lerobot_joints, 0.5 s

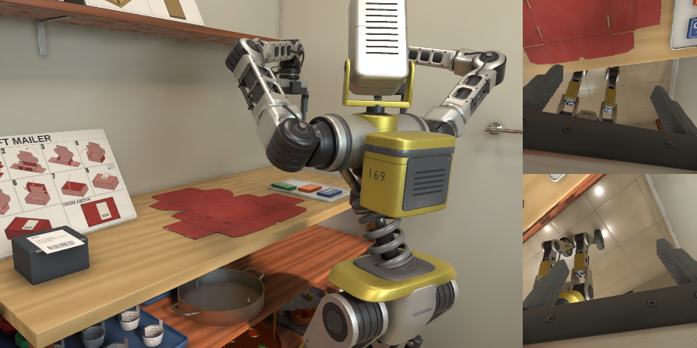R joints 1 127 18 101 131 -98 20, 339 -374 1183, 0 0 -100, 0 -100 0, 110. L joints 129 2 -104 64 -50 97 -120, 443 -26 1176, 0 0 -100, 0 -100 0, 110. Torso joints 400. Base. Camera -653 703 1274, 84 -49 -21, -50 -87 3
{"right_j1.pos": 0.6, "right_j2.pos": 127.3, "right_j3.pos": 18.0, "right_j4.pos": 100.8, "right_j5.pos": 130.5, "right_j6.pos": -98.0, "right_j7.pos": 19.7, "right_grip.pos": 100, "left_j1.pos": 128.7, "left_j2.pos": 1.7, "left_j3.pos": -104.1, "left_j4.pos": 63.6, "left_j5.pos": -50.2, "left_j6.pos": 97.0, "left_j7.pos": -120.4, "left_grip.pos": 100, "t1.pos": 399.8, "forward.pos": 0.0, "left.pos": 0.0, "turn_left.pos": 0.0}

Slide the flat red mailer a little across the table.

{"right_j1.pos": 0.6, "right_j2.pos": 127.3, "right_j3.pos": 18.1, "right_j4.pos": 100.8, "right_j5.pos": 130.6, "right_j6.pos": -97.9, "right_j7.pos": 19.7, "right_grip.pos": 100, "left_j1.pos": 128.7, "left_j2.pos": 1.6, "left_j3.pos": -104.1, "left_j4.pos": 63.6, "left_j5.pos": -50.1, "left_j6.pos": 97.1, "left_j7.pos": -120.4, "left_grip.pos": 100, "t1.pos": 399.8, "forward.pos": 0.0, "left.pos": 0.0, "turn_left.pos": 15.3}
